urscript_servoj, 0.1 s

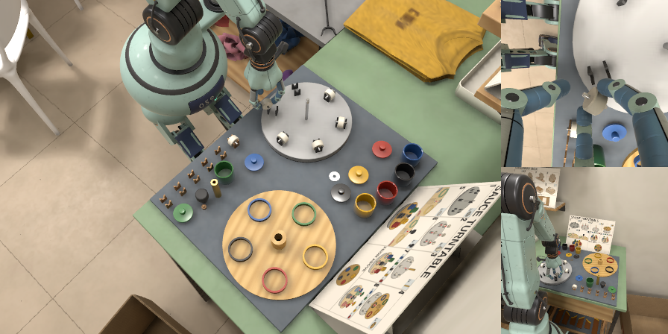R joints -8 -8 141 -3 36 32, 250 37 99, -1 -1 -100, 93 -36 0, 32, tips 0 -26 147, 20 13 152, -20 11 152. Torso joints 172. Base. Camera 797 -463 1171, -36 27 -89, 71 70 -7
servoj([-0.1468, -0.1313, 2.4601, -0.0569, 0.6311, 0.5595])
rq_move(197)
set_thumb([0.000, -0.026, 0.147])
set_index([0.020, 0.013, 0.152])
set_middle([-0.020, 0.011, 0.152])
set_torso([0.172])
set_base([0.000, 0.000, 0.0000])

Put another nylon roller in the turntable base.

servoj([-0.3523, -0.0818, 2.4114, -0.1120, 0.6401, 0.9373])
rq_move(224)
set_index([0.014, 0.012, 0.150])
set_middle([-0.013, 0.011, 0.150])
